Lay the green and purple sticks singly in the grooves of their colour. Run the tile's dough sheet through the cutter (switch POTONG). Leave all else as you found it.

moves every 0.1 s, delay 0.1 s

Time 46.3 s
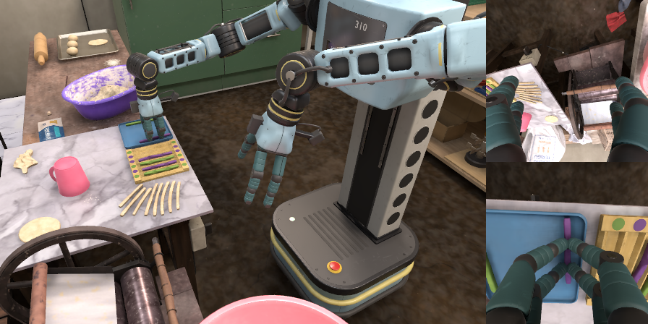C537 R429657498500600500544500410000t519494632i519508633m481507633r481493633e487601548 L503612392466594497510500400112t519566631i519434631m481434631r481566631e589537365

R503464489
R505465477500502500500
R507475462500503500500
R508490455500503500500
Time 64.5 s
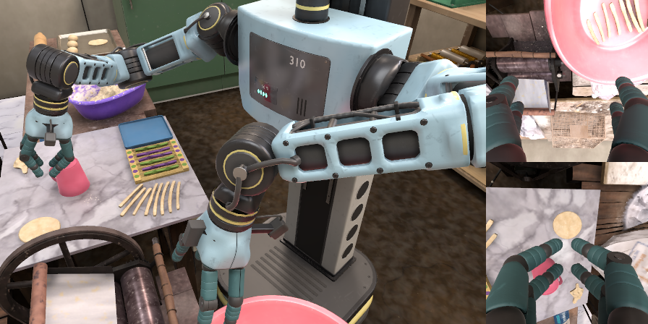C537 R394618409469594487414466463010t519487631i519513631m481513631r481487631e425597484 L483611330468594488535500406112t519566631i519434631m481434631r481566631e573537325

hold
hold
hold
hold
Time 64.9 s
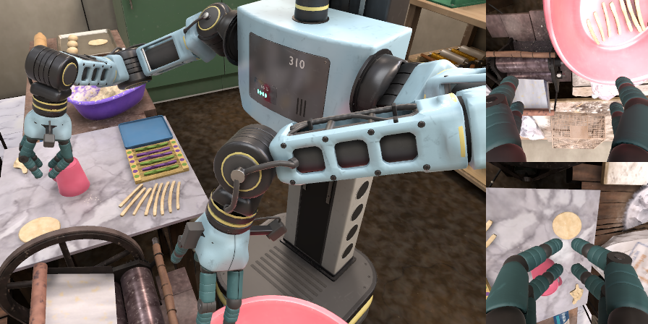C537 R394618408469594487414466463010t519487631i519513631m481513631r481487631e425597484 L483612329468594488535500406112t519566631i519434631m481434631r481566631e573537325

hold
R495507498501500498500t500492500i500508500m500508500r500492500
R488516496502500495500
R478528492504500491500
R470537489505500488500t500497500
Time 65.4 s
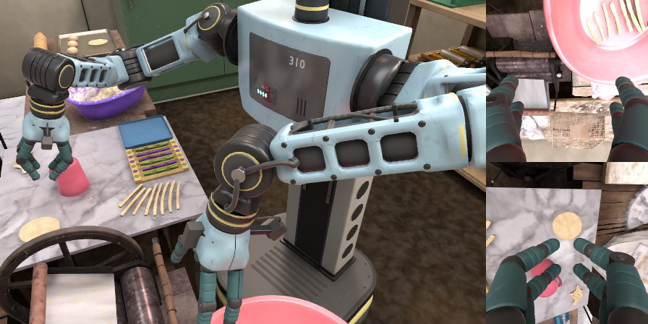C537 R392621408471595488413468463020t519482631i519517631m481518631r481482631e425597483 L483612329468594488535500406112t519566631i519434631m481434631r481566631e573537325

R466544487506500486500
R465546487506500485500
R468542488506500487500
R472536490505500489500
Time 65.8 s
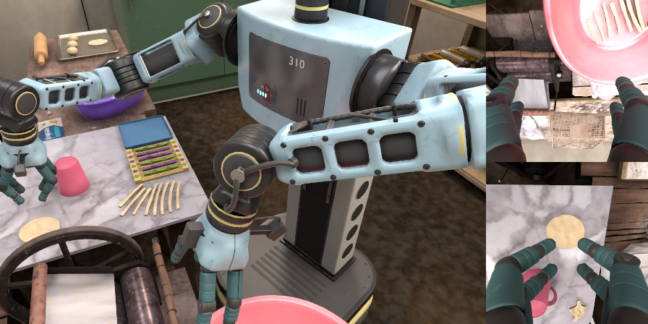C537 R382634404487599494409486461026t519479631i519521631m481521631r481479631e424598472 L483612329468594488535500406112t519566631i519434631m481434631r481566631e573537325

R478528492504500492500
R484521495502500494500
R491512497501500497500
hold
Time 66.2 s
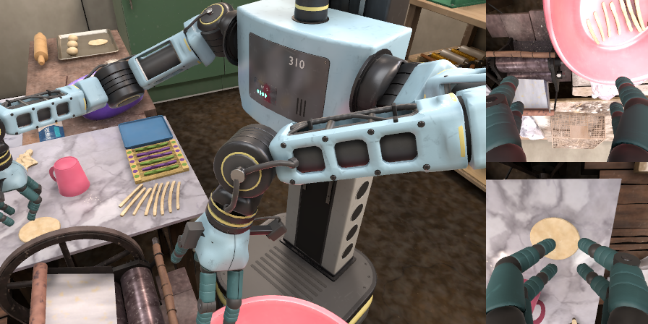C537 R373645401499600500408499461026t519479631i519521631m481521631r481479631e425595459 L483612329468594488535500406112t519566631i519434631m481434631r481566631e573537325

hold
hold
hold
R501509501
R502518501
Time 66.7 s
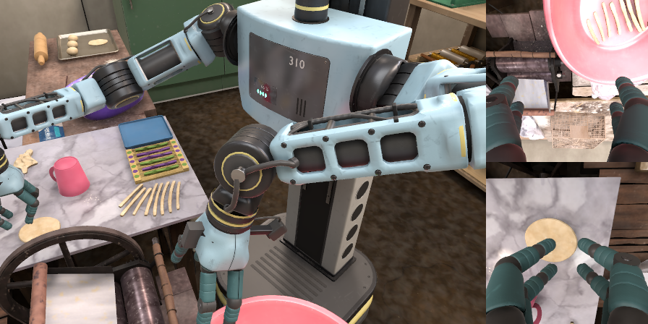C537 R372647400500600500408500461026t519479631i519521631m481521631r481479631e425595457 L483612329468594488535500406112t519566631i519434631m481434631r481566631e573537325

R502525501
R502525501
R501522501
R501518501
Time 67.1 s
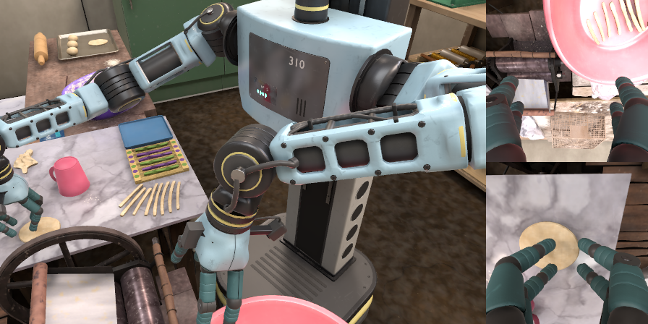C537 R373654400500600500408500461026t519479631i519521631m481521631r481479631e426597456 L483612329468594488535500406112t519566631i519434631m481434631r481566631e573537325

hold
hold
hold
Rr500499501
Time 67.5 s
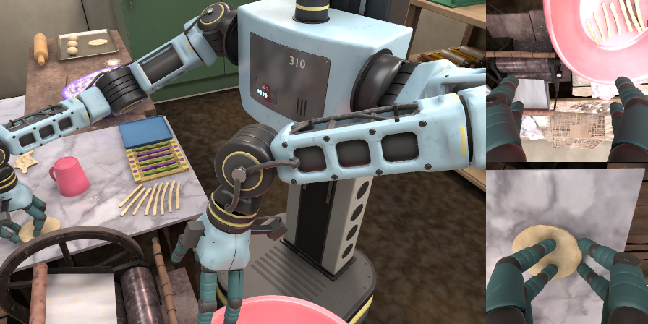C537 R373658401500600500408500461025t519480631i519521631m481521631r481480630e427598455 L483612329468594488535500406112t519566631i519434631m481434631r481566631e573537325

R501502501t500499501
R501502501r500498501
Rt500504501i500495500m500495500r500504501
Rt500505500r500504500
Rt500505500i500495500r500504500
Rt500506500i500495500m500495500r500505500
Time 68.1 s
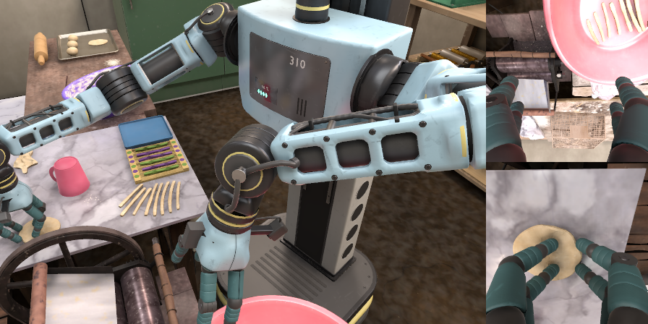C537 R373658401500600500408500461019t519483631i519518631m481518631r481482631e427598455 L483612329468594488535500406112t519566631i519434631m481434631r481566631e573537325

Ri500494500m500495500
Rt500505500m500495500r500505500
Rt500506500i500494500m500495500r500505500
Rt500506500i500494500m500494500r500505500
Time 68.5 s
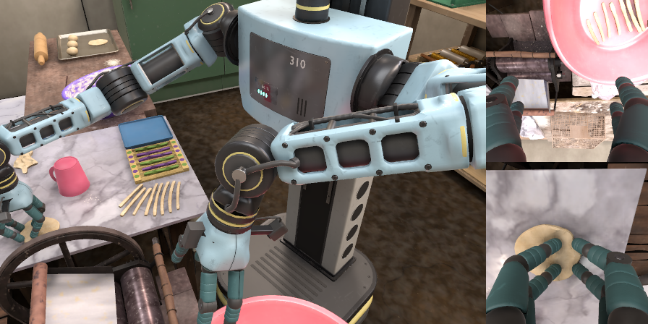C537 R373658401500600500408500461010t519487632i519513632m481514631r481485631e427598455 L483612329468594488535500406112t519566631i519434631m481434631r481566631e573537325

Rt500507500i500494500m500494500r500506500
Rt500501499i500493499m500494499r500506499
Ri500492499m500493499r500507499
Ri500492499m500493499r500507499
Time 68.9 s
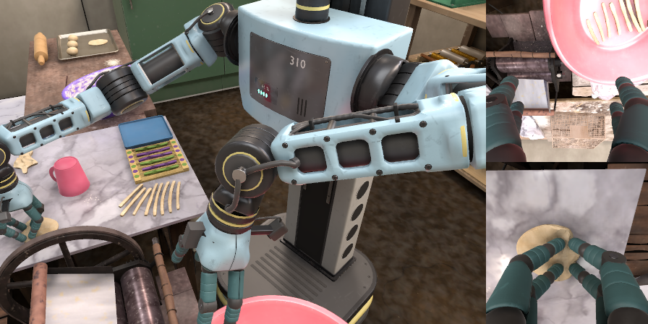C537 R373658401500600500408500461003t519490632i519509632m481510632r481488632e427598455 L483612329468594488535500406112t519566631i519434631m481434631r481566631e573537325

Ri500493499r500502499
Ri500494499m500493499
Rm500493499
Rt500504499i500494497m500495498r500507498
Rt500506498i500491496m500493496r500510497
Rm500493496
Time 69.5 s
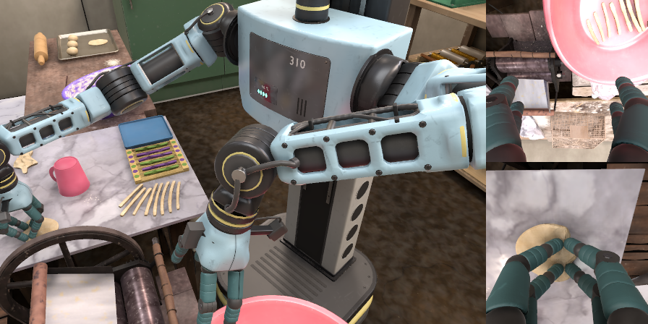C537 R373658401500600500408500461000t519488631i519504632m481505632r481488632e427598455 L483612329468594488535500406112t519566631i519434631m481434631r481566631e573537325

Ri500491496
Rr500509497
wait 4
R500500501
R500496501
R500490501
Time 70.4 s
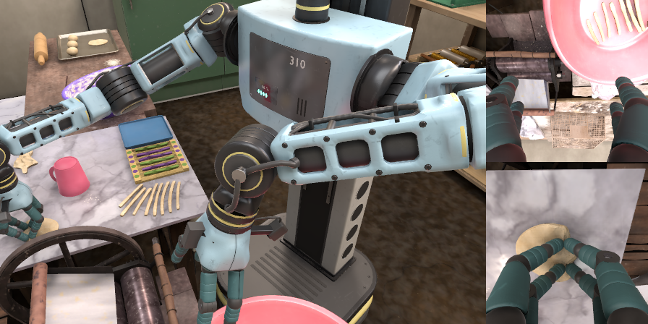C537 R373658401500600500408500461000t519489631i519504632m481506632r481490631e427598455 L483612329468594488535500406112t519566631i519434631m481434631r481566631e573537325

R501484501
R502477501500500501500
R504472502499500502500
R505468503499500504500
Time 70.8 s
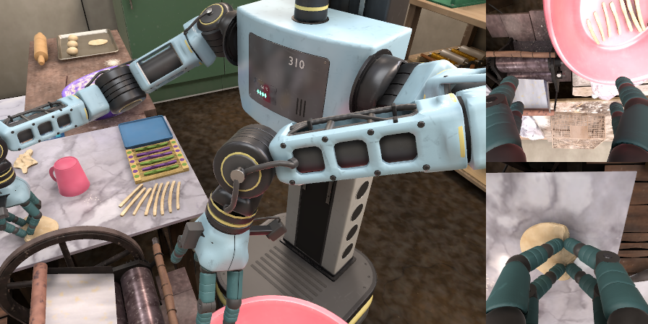C537 R373654401500600500408500461000t519489631i519504632m481506632r481490632e426597456 L483612329468594488535500406112t519566631i519434631m481434631r481566631e573537325

R506467503498500505500
R507467504498500506500
R507467503497500506500
R507468503497500506500e496496516
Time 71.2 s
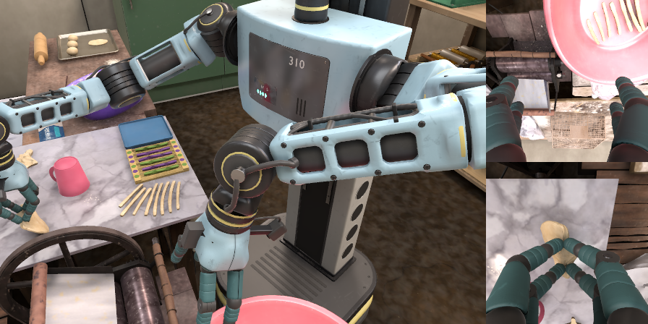C537 R374643401494600498408494461000t519489631i519504632m481506632r481490632e425597462 L483612329468594488535500406112t519566631i519434631m481434631r481566631e573537325

R506471503497500505500e496494513
R505479503498500504500
hold
R502495501
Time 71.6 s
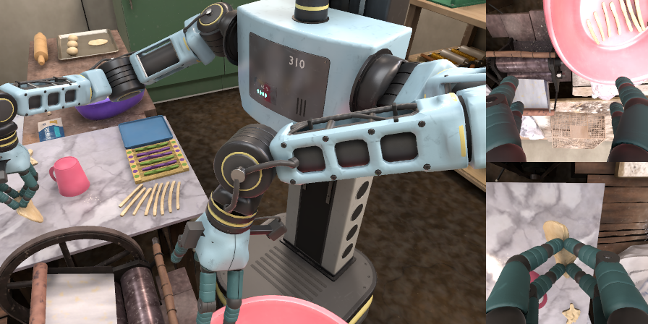C537 R376633402487599494409486461000t519489631i519504632m481506632r481490632e424596468 L483612329468594488535500406112t519566631i519434631m481434631r481566631e573537325

hold
hold
hold
R505487497500500501500
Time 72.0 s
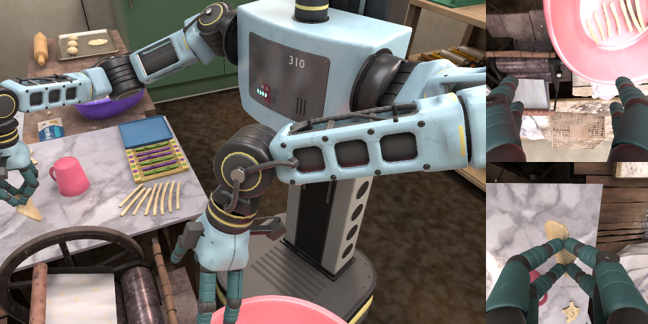C537 R376632402487599494409486461000t518489631i519504632m481506632r481490632e424596468 L483612329468594488535500406112t519566631i519434631m481434631r481566631e573537325

R510473494499500503500
R516456489498500505500
R519447487497500506500
R523444484497500506500e492477493
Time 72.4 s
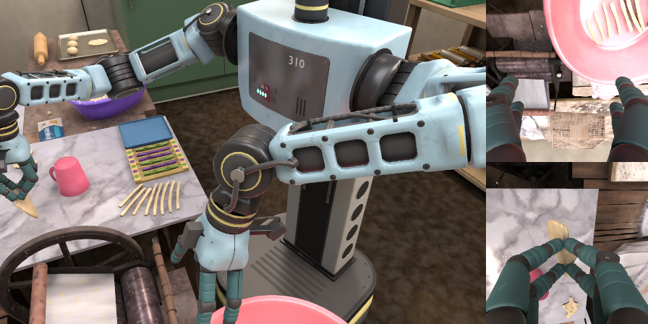C537 R379625400484598493409483462000t518489631i519504632m481506632r481490632e423594468 L483612329468594488535500406112t519566631i519434631m481434631r481566631e573537325

R526445482497500506500e490469494
R533452478498500506500e490464493
R539460474498500505500e493466489
R546472469498500505500e496469485
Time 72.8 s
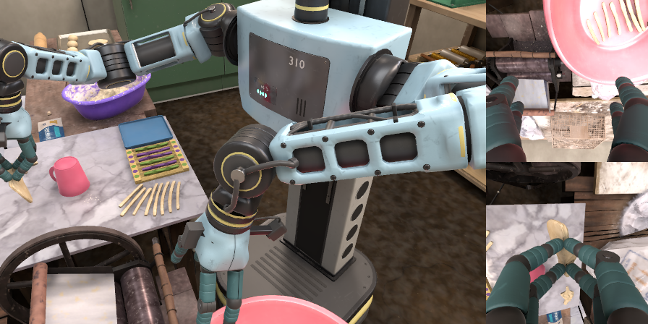C537 R387607394476597490411474462000t518489631i519504632m481506632r481490632e420586466 L483612329468594488535500406112t519566631i519434631m481434631r481566631e573537325

R550483466498500504500e498470482
R552492465498500503500e500472479
R553498464498500502500e504480472
R553500464498500502500e506481470
